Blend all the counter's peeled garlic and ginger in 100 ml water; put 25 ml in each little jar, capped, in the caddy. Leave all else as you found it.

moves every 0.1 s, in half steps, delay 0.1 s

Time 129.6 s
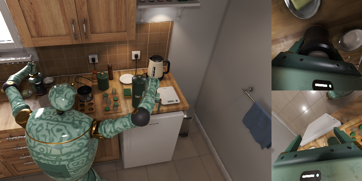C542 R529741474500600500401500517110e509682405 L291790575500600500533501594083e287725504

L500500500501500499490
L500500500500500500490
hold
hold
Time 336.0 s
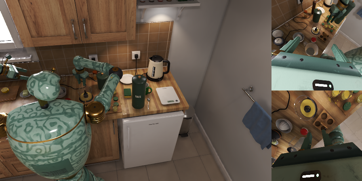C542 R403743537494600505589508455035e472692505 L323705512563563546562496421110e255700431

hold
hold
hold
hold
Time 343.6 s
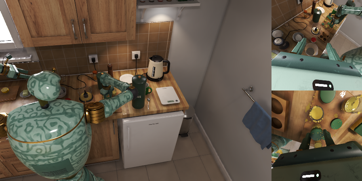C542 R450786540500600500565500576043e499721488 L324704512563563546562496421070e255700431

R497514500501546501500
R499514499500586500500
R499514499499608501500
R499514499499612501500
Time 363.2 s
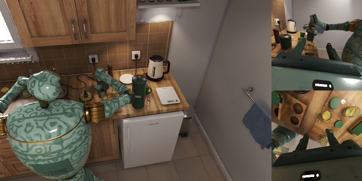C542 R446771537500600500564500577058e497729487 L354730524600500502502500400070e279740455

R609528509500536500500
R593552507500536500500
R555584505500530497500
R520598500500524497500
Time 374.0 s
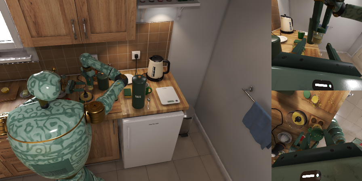C542 R419737533500600500574500433043e480705502 L406747532600500502502500400070e314748470

hold
hold
L528500498
L558502497
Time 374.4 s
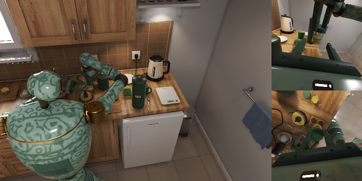C542 R419737533500600500574500433043e480705502 L408747532600500502502500400070e315748471

L571502496
L564502497
L551502498
L537500498
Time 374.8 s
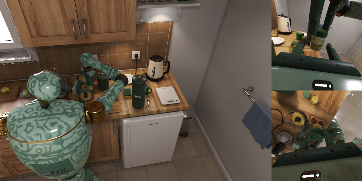C542 R419737533500600500574500433043e480705502 L421748532600499502502500400070e325747472

L521500499
hold
hold
hold
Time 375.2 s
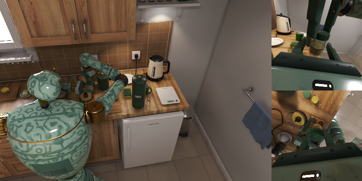C542 R419737533500600500574500433043e480705502 L424748532600500502502500400070e327747473

L499498499500500500460
L500500497500500500460
L500500497500500500460
L500500497500500500490
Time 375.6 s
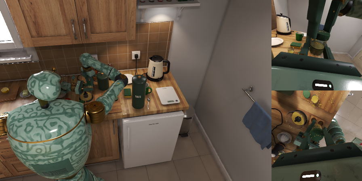C542 R419737533500600499574500433043e480705502 L424748532600500502502500400041e327747473

L500498497501500501490
L500498497501500501490
R500498500501524499500 L500498497500500500500
R500498500501566499500
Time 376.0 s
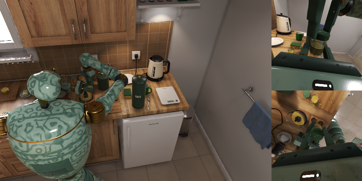C542 R419737533500600499570499429043e480704502 L424748532600500502502500400041e327747473

R500498500500598500500
R500498500501612501500e509470494
R500498500503612500500
R499498501503612500500
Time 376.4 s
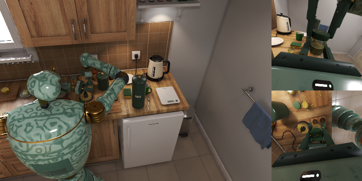C542 R419737533500600499504499400043e482698501 L424748532600500502502500400041e327747473

R499500501501612501500
R499498501501612501500
R499498501501614501500
R497498503503612500500 L501498496
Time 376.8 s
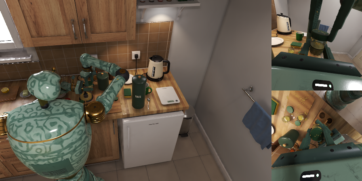C542 R419738532500600499431499427043e482691500 L424748532600500502502500400041e327747473

R499498504503612500500
R499498504503614500500e502476493
R501498504503614500500
R501498504503614500500
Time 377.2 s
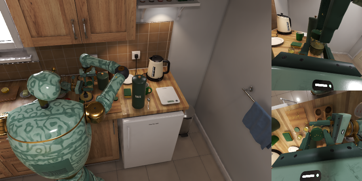C542 R419738532500600498400500499043e482685499 L424748532600500502502499400041e327747473

R500498506503612500500
R501498504503612500500
R501498504504588499500
R503498506504550499500
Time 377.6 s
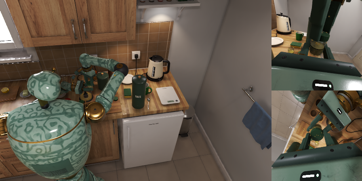C542 R418738532500600498425501566043e481678497 L424748532600500502502500400041e327747473

hold
hold
hold
hold
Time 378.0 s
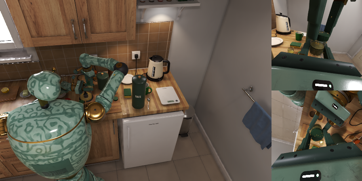C542 R418738533500600498429501570043e481678497 L424748532600500501501500400040e327747473

hold
R501500504504504499517
hold
hold
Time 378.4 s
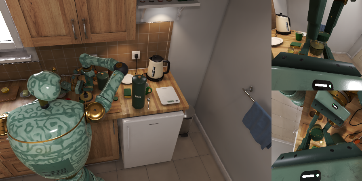C542 R419738533500600499430501571060e481678497 L424748532600500502502500400040e327747473

R500498500
hold
hold
R501500499500490500500
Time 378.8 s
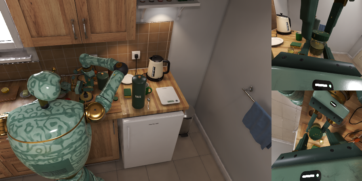C542 R419738533500600500430500571060e481678497 L424748532600500502502500400040e327747473

R500498497500452500500
R500498497500414500500
R500500497500396500500
R501500499500392500500
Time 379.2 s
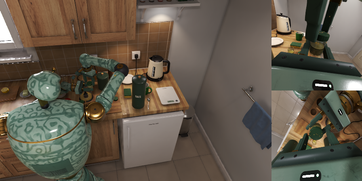C542 R419738533500600500404500528060e482682498 L424748532600500502502500400040e327747473

R500500500501392499500
R499498499501394499500
R500498497501394499500
R500500497500394500500
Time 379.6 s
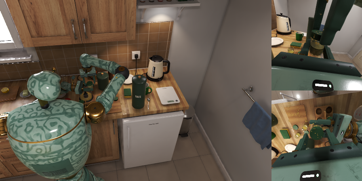C542 R419738533500600500411500454060e482688499 L424748532600500502502500400040e327747473

R501500499500392500500
R501500499501394499500
R501498499501392499500e494538508
R501500499501392499500
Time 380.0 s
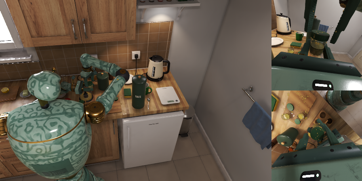C542 R419738533500600500470500405060e482695501 L424748532600500502502500400040e327747473

R500500500501392499500
R501500499501392499500
R501498499501394499500
R500500497500394500500
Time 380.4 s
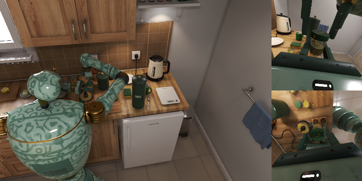C542 R419738533500600500545500411060e482702502 L424748532600500502502500400040e327747473

R499500499500394500500
R500500500501402499500
R500498500501440499500
R500498500501478499500
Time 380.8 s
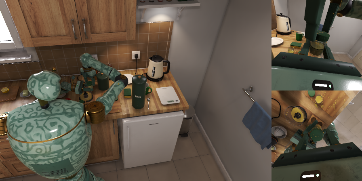C542 R419738533500600500590500456060e480707502 L424748532600500502502500400040e327747473

hold
R500500497500500500500
hold
hold
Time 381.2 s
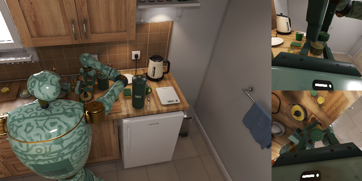C542 R419738533500600500590500457060e480707502 L424748532600500502502500400040e327747473

R500498500
hold
R499498499500500500460
R499500499500500500460
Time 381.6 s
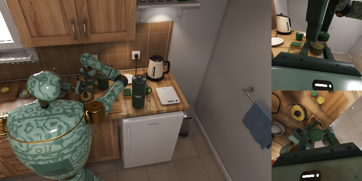C542 R419738533500600500590500457059e480707502 L424748532600500502502500400040e327747473

R500500497500500500460
R501500499500500500490
R501498499500500500490
R500498500500500500490 L500498500
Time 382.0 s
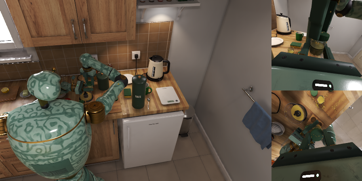C542 R419738533500600500590500457043e480707502 L424748532600500502502500400040e327747473

hold
hold
R500500497
hold
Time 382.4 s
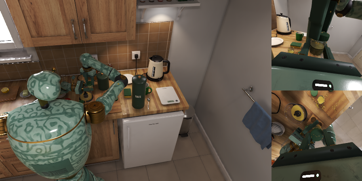C542 R419738533500600500590500457043e480707502 L424748532600500502502500400040e327747473

hold
hold
hold
hold
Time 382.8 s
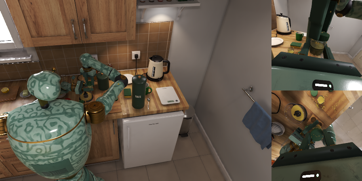C542 R419738533500600500590500457043e480707502 L424748532600500502502500400040e327747473

hold
hold
hold
hold
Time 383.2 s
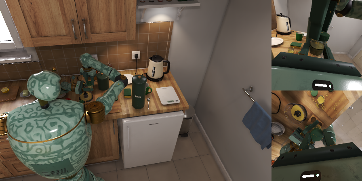C542 R419738533500600500590500457043e480707502 L424748532600500502502500400040e327747473

R499500499500508500500
R500500497500542500500
R500500497500582500500
R501500499499608501500
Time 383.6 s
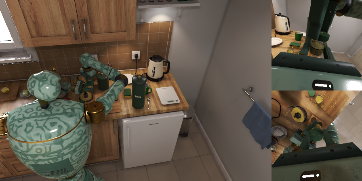C542 R419738533500600500575500434043e481704502 L424748532600500500500500400042e327747473

R499500499499612501500
R500498500500610500500 L500500500500496500490
R499498501500612500500 L500500500500496500490
R500498500500610500500 L500500500500498500490
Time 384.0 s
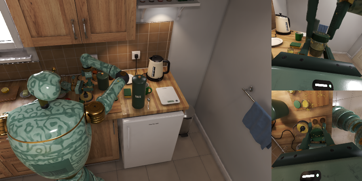C542 R419738532499600499508499400043e482696501 L424748532600500501501500400042e327747473

R501498501501610499500
R501498501504610499500 L500500497
R500498503504610499500
R503498506503612497500e500474494
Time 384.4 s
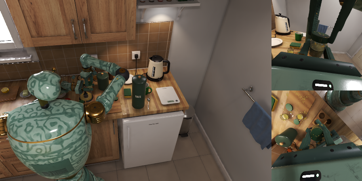C542 R418738532499600498436498423043e482689500 L424747532600500500500500400041e328746473

R503498506501612499500 L500502497499496501500
R504500507504612499500
R503498506504610499500
R501496504503612497500
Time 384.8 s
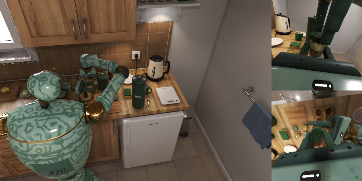C542 R418739532499600499401499488043e482684499 L424748532600500500500499400042e328746473

R501498504503612497500
R503498506503610497500
R504498504501606499500
R504496504501568499500
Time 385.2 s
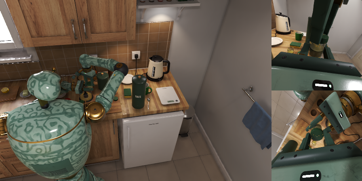C542 R418739533499600499420500560043e480677497 L424748532600500500500499400042e328746473

hold
R503498503503508497500
hold
hold
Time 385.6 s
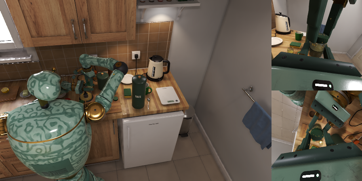C542 R418739533499600499428500569043e480676497 L424748532600500501501499400041e327746473

L497500497
hold
L497500497501498499530
hold
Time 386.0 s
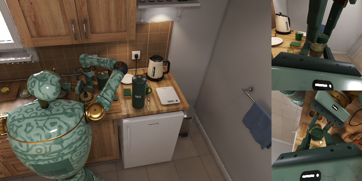C542 R418739533499600499428500570043e480676497 L424748532600500501501499400041e328746473

hold
hold
hold
hold
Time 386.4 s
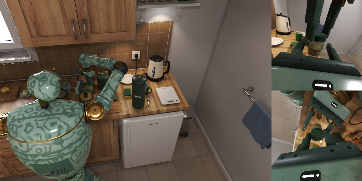C542 R419738533500600500429500570043e480676497 L424748532600500502502500400071e327747473

L492498500
L448494498
R497498497500492500500 L402484497
R486498491500458500500 L384456492
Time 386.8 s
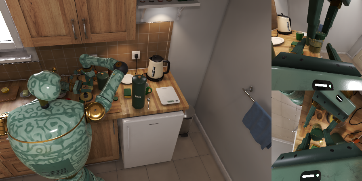C542 R419738533500600500427500569043e480676497 L414746532600500502502500400071e319748471

R475498483500420497500 L390428490e410484487
R471498478500402497500 L397422488
R469498480499398499500 L393432487
R468500478497396497500 L381454484
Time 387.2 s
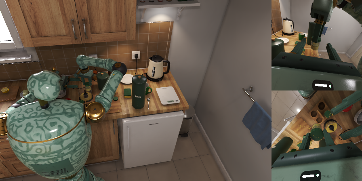C542 R413738530501600500401501512043e478680499 L392733530600500502502500400071e300744468

R466500477499396496500 L373474484
R468500478497398497500 L370490484
R469502480497396497500 L372494485
R471506478497396497500e476538518 L370498486
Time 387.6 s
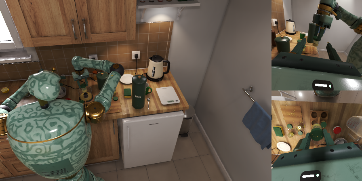C542 R406739525503600500419502441043e473685503 L366729527600500502502499400071e284741460

R471508478497396497500 L377498485
R471510481494398497500 L421498490501500499500
R472514480494396497500 L470498495
R476518481494396497500 L499500499
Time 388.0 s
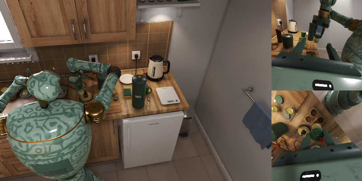C542 R400741521506600499481500402043e467693506 L349729525600500503503500400071e277738454

R479522484494396497500
R480526486494396497500e476558509
R482530487494398497500
R487534490493396498500
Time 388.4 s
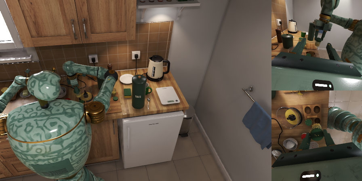C542 R396747518508600500553495415043e462704508 L349729525600500502502500400071e277738454

R493534493493398498500
R496536496493398498500
R497536497492396497500e490548496
R499536499492396497500e493538496
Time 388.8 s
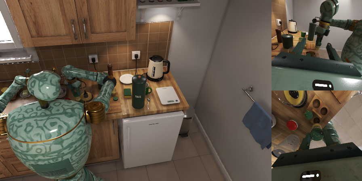C542 R395754518509600499596491474043e459715508 L349729525600500502502500400071e277738454

R501536499492398497500e499528496
R501536499490396498500e499528496
R501536499490398498500e496534493
R501536499490396498500e496534493
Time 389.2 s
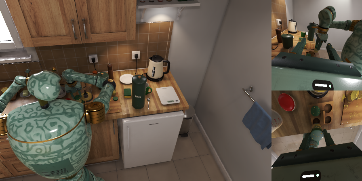C542 R395762518511599499588491546043e458722506 L349729525600500502502500400071e277738454

R501536499489396497500e496530493
R501536499487396498500e494530491
R500540500487400498500e496534490
R500556500490418498500e496546484
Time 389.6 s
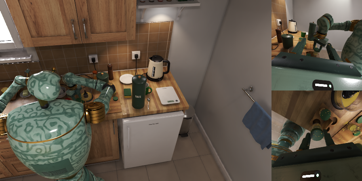C542 R395770518513599499534497594043e457728505 L349729525600500502502500400071e277738454

R500568497493438498500e498552480
R500546497497466500500e500534486
R501518499
hold
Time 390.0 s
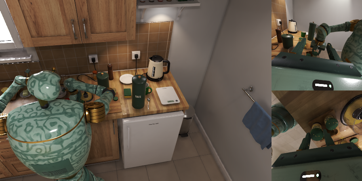C542 R395780517514599499505500600043e457736502 L349729525600500502502500400071e277738454

hold
hold
hold
hold
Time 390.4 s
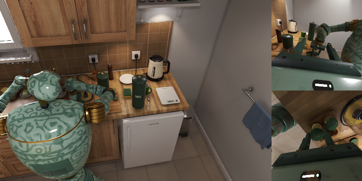C542 R395780517514599499505500600043e457736502 L349729525600500502502500400071e277738454

R504508499500500497500
R510520499500500494500
R509522497500500494500
R503518500
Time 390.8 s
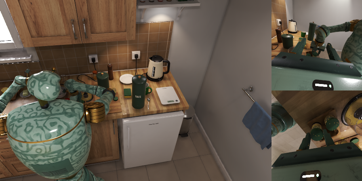C542 R397783517517599499505500600043e457737501 L349729525600500502502500400071e277738454

R500510500500500506500
R500504500501500510500
R503502500500500511500
R504504499501500513500
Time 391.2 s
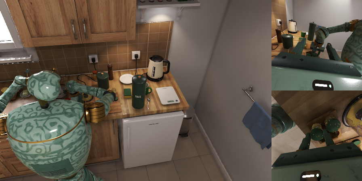C542 R397785518511599499505500600043e459740499 L349729525600500502502500400071e277738454

R507504499501500513500
R507508499501500513500
R504518499
R501526499 L500500500
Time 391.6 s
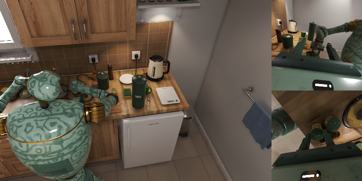C542 R398786517502600500505500600043e464744496 L349729524600500502502500400071e277738454

R500528500
hold
hold
hold
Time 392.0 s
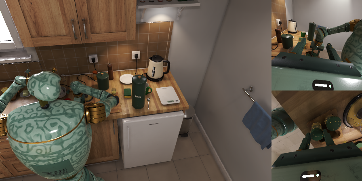C542 R399786517503600500505500600043e464744496 L349729524600500502502500400071e277738454

hold
hold
hold
hold
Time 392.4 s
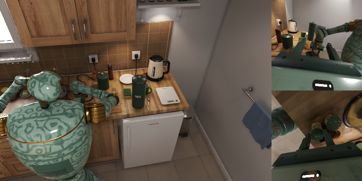C542 R399786517504600500505500600043e464744496 L349729524600500502502500400071e277738454

hold
hold
hold
hold
